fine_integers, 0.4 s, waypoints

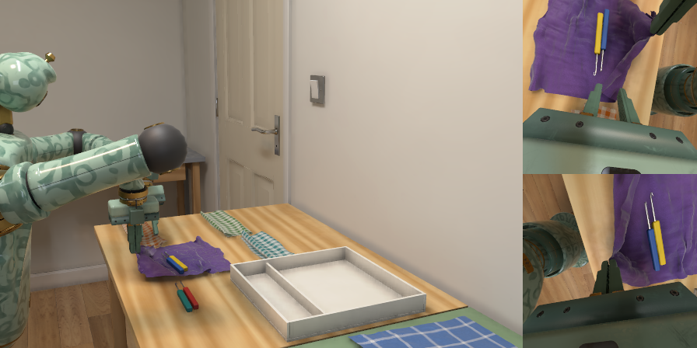R 407 -21 67, -1 11 -99, 100 1 0, 2. L 468 114 58, 0 -52 -86, -100 0 0, 29. Base. Camera 190 -1307 521, 39 90 -21, 92 -40 -1
40708,-2148,6729,-21581,-21704,-1095,156,46781,11420,5834,19188,-19112,5293,2864,0,0,0

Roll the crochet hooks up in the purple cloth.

42744,-1910,9223,-21599,-21689,-1065,372,46671,11276,6097,18716,-18630,5849,2864,1,2,-3
